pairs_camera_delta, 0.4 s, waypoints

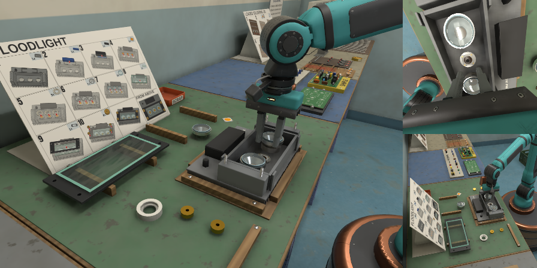R 156 12 660, -3 88 47, -85 -27 45, 30. Camera 388, 4 -88 -47

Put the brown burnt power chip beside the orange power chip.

position x=-1 y=+28 z=+14 rotation rx=+0.0 ry=+0.0 rz=+0.1
